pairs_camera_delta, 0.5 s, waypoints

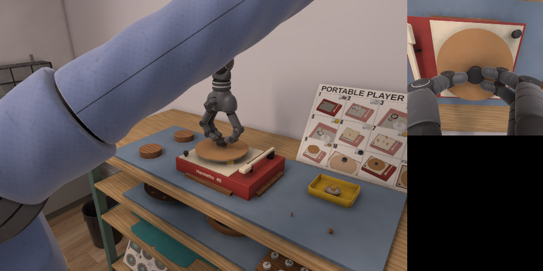R 62 16 963, 3 92 39, -75 -24 62, 26, tips 0 -26 160, 15 22 160, -15 22 160. Base. Camera 506, -3 -92 -39

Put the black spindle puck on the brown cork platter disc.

position x=+0 y=+3 z=+1 grip=-15 thumb thumb_x=+0 thumb_y=+17 thumb_z=-10 index index_x=+0 index_y=-13 index_z=-7 middle middle_x=+0 middle_y=-14 middle_z=-7 | base forward=+0 left=+0 turn_left=+0.0
